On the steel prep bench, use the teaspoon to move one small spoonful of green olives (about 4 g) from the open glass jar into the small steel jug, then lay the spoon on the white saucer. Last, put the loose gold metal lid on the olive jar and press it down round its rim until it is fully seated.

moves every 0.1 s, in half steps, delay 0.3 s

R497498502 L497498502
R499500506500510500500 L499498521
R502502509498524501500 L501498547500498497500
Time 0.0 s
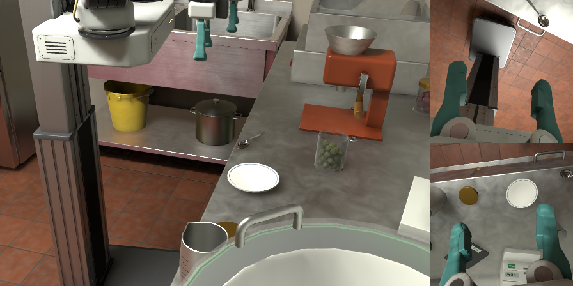C528 R490570470500600500510500599072e439479515 L508579552500600500490500401072e459482595

R507510520496540501500 L505500579499494496500
R516522533494554502500 L506500604500492493500
R525534552494562502500 L507498618500492493500
R533544566496562501500 L507498621501492494500
R539554574494560499500 L507498621501490494500
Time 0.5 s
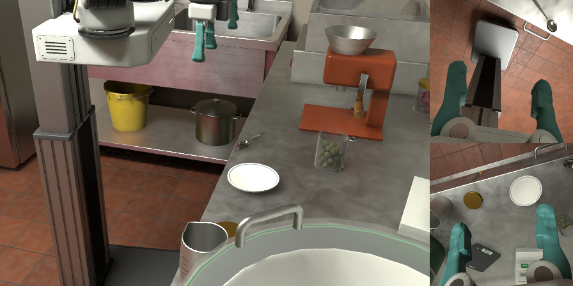C528 R492572472499600499530502595072e440479515 L509579563502600500492500400072e456481598

R541560577494558499500 L506498619502490493500
R544562580494554499500 L509498620502492493500
R544560580496550498500 L507500618502492493500
R544562580496548498500 L507500618501492494500
R544564580496548498500 L506498616501492494500
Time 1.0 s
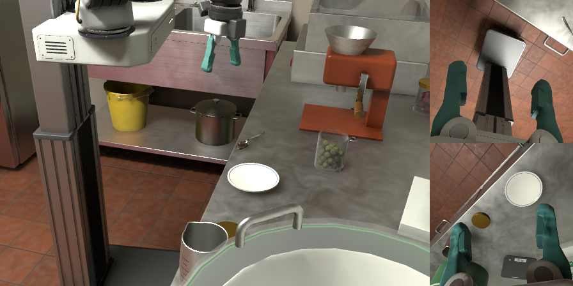C528 R501585489496600495573507568072e446481510 L511579592508600500499500400072e447479607

R544564580495546496500 L505498602501492494500
R542564578495546496500 L504500578502494493500
R541564577495546496500 L501500547
R541566577493548498500 L500498523
R540566575493548498500e576556543
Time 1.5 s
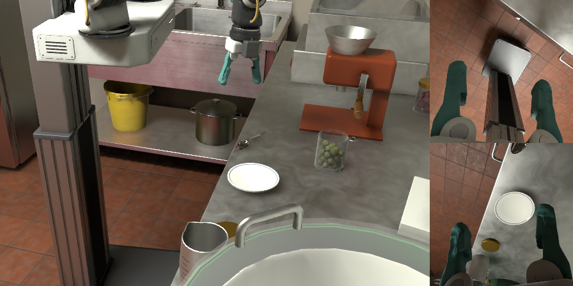C528 R512601508494600492594508532072e464488504 L513579619513599500506499400072e445479610

R540568575494550495500e569560548
R540570572492554493500
R538570569491556495500
R533566560491558495500
R528562549491560495500
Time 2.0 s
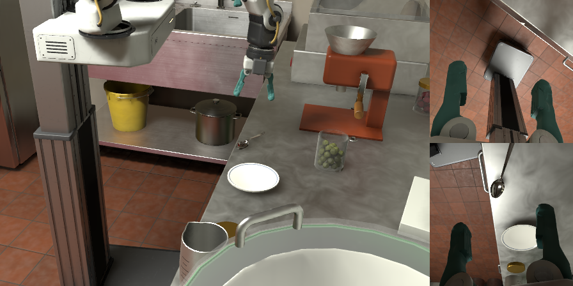C528 R523619528491599490599508490072e484501513 L513579624514599501507500400072e445479611

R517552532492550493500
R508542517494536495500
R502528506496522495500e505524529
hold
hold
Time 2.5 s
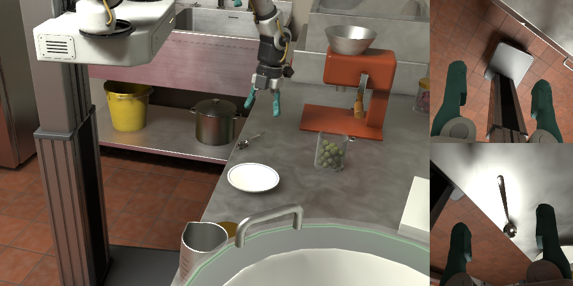C528 R530634541489598486584502446072e495518528 L513579624514599501507500400072e445479611

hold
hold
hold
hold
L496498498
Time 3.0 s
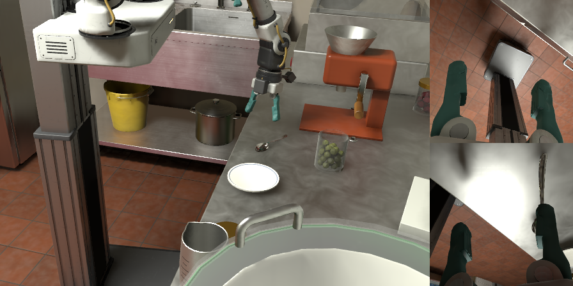C528 R530637541490598486580500440072e495521531 L513579624514599501507500400072e445479611

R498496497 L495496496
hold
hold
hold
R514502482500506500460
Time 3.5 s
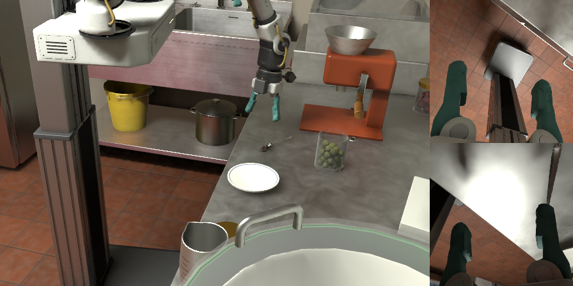C528 R530637541490598486580500440072e495520531 L513579624514599501507500400072e445479611

R530504464500512500460e510518493
R543506452500518500460
R547510449500518500500
R536524455500516500500
R522536463500512497460
R507538477500506497483
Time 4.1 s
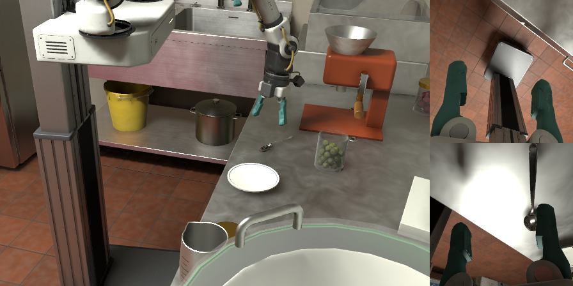C528 R535638535488598487576500434072e497523530 L513579624514599501507500400072e444479611

R499532488
R496524498
R497520500
R497518500500500500500
R497518500
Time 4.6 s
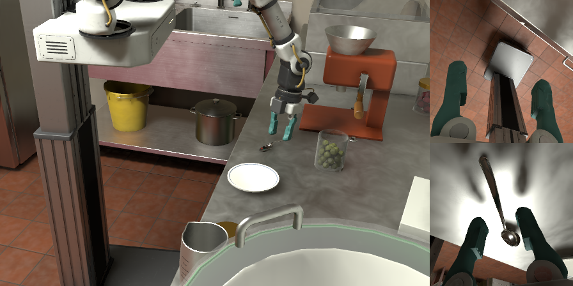C528 R541646527487598488570500428032e500532526 L513579623514599501507500400072e444479611

hold
R499504498
hold
hold
R499502498500500500490
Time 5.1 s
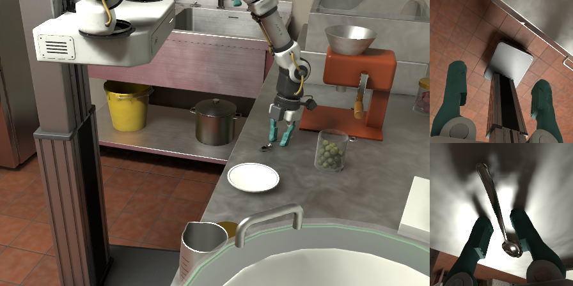C528 R541650527487598488570500428020e501536526 L513579623514599501507500400072e444479611

R499502498500500500490
R499502498500500500490
hold
hold
R497500500500500500494
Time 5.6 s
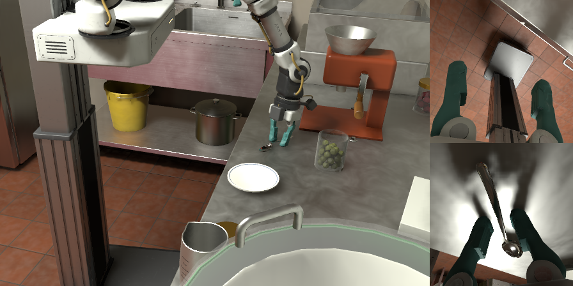C528 R541650527487598488570500428020e501536526 L513579624514599501507500400072e445479611

hold
hold
R499472498
R504440495500500497497
R516410488505504486500
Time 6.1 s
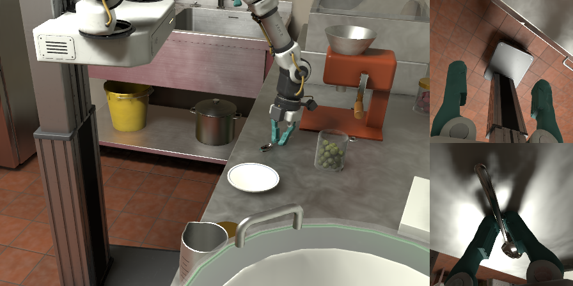C528 R541650527487598488570500428006e501536526 L513579623514599501507500400072e444479611

R528398481511508474506
R542394473518514461500e463406452
R550400467520516454500e459416443
R536436475514512466500
R514476489506504485500
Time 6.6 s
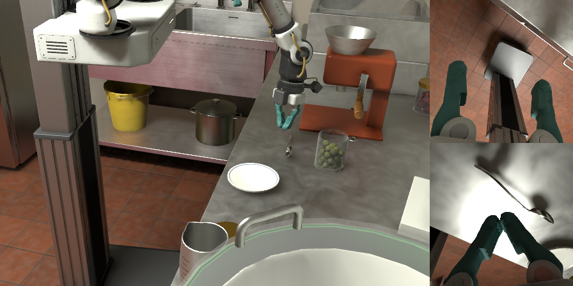C528 R544635525496600491568496426000e497522523 L513579624514599501507500400072e444479611

R502498499
hold
hold
hold
R497498500498492494511
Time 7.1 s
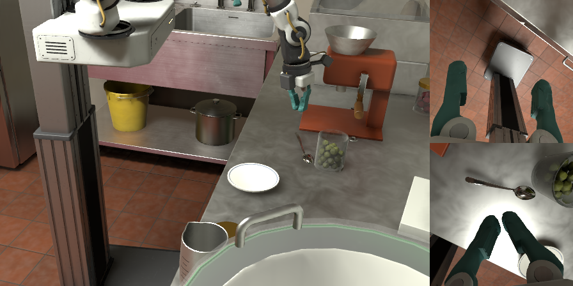C528 R551622521518598501560489421003e491511516 L513579623514599501507500400072e444479611

R498500501496484491500
R498504504492476486500
R495508506491472485500
R495512509488468481500
R494516512488468481500
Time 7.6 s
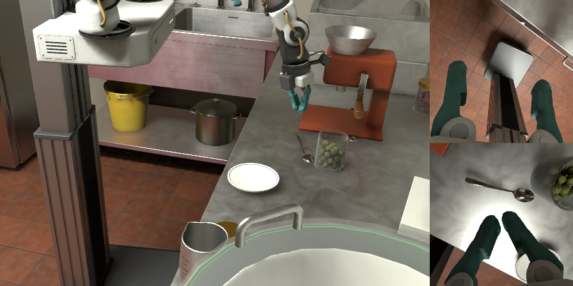C528 R551622521521598500564486424003e491510516 L513579623514599501507500400072e444479611

R491520514487470483500
R489522516485470481500
R491524517484470482500
R492526519484470482500
R493528518482472483500
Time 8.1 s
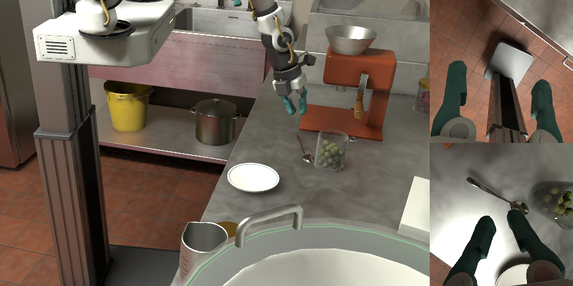C528 R551626524535594498578469445014e491510523 L513579623514599501507500400072e444479611

R493528518481472482500
R495528516481472482500
R498528514481472482500e485558585
R500528510478474481500e481562580
R503524510479476483500e478562570
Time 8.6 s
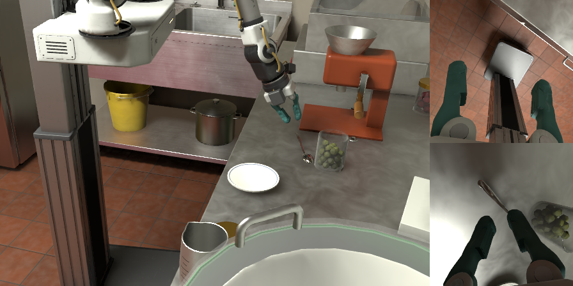C528 R549633528550587496583451473014e491517542 L513579624514599501507500400072e444479611

R506524508483482488500
R508524504488488491500
R506516501
hold
hold
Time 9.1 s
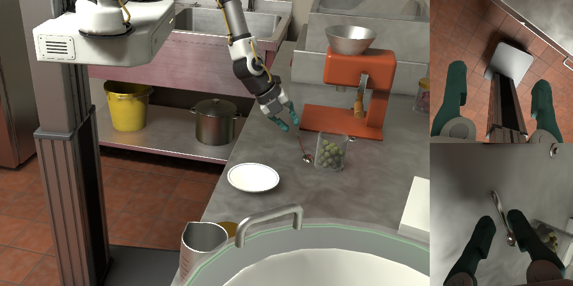C528 R550640531562578495578438500014e487532559 L513579624514599501507500400072e444479611

hold
R503506498
R510516497
R516522498
R516520495
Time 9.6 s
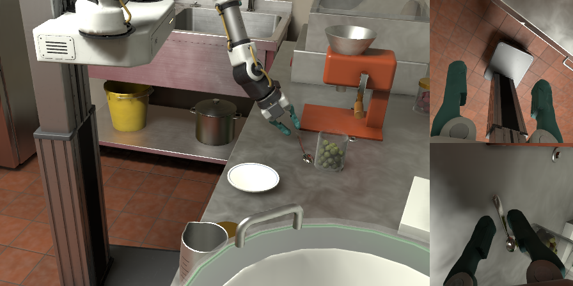C528 R551642532564577494577436503014e486535560 L513579624514599501507500400072e444479611

R512516496
R506512498
R502506499
hold
hold
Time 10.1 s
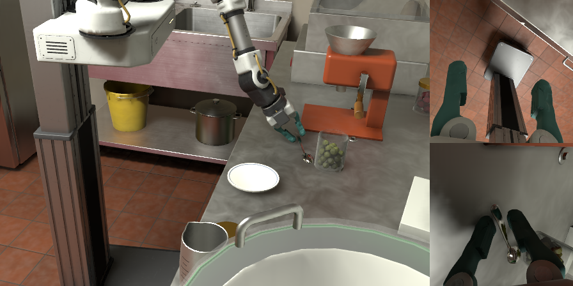C528 R555647531564577494577436503014e489540558 L513579624514599501507500400072e444479611

hold
R499500498500500500486
R499502498
R499504498
R499506498
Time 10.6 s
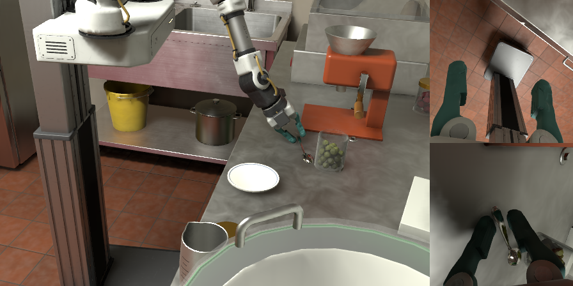C528 R555648531564577494577436503014e489541558 L513579624514599501507500400072e445479611

hold
hold
hold
hold
hold
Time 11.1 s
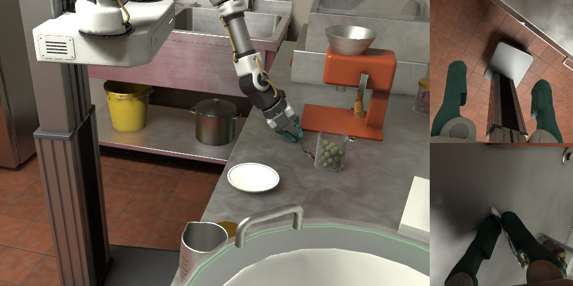C528 R555649531564577494577436503001e489542558 L513579624514599501507500400072e445479611

hold
Re505492491
Re520482467
Re532472443
Re535470430
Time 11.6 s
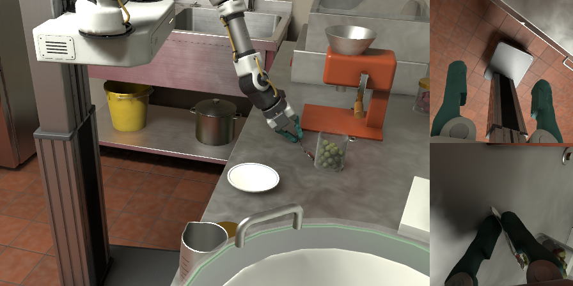C528 R555649531564577494577436503001e489542558 L513579624514599501507500400072e444479611

Re533474424
Re529478420
Re525482415
Re523492412
Re519498407
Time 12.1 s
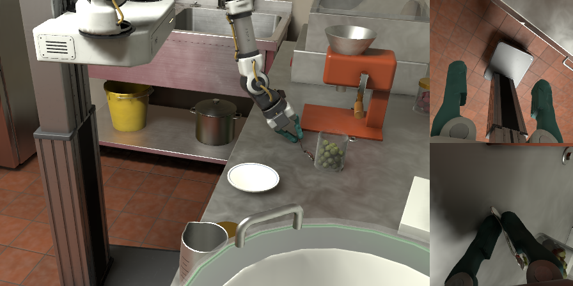C528 R555649531564577494577436503001e495536546 L513579624514599501507500400072e445479611

R498488497e511494416
R490464493e499470446
R483436488e485440474
R480406480499498498500e472412484
R482394473489490499500
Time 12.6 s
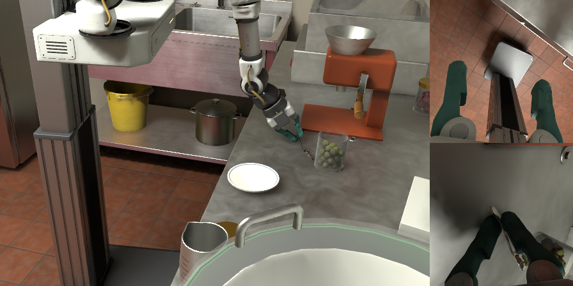C528 R555647531564577494577436502001e500533525 L513579623514599501507500400072e445479611

R490406470469468496500
R498428468450450493500
R503440468438440492500
R506448468434440493500
R507452470431440492500
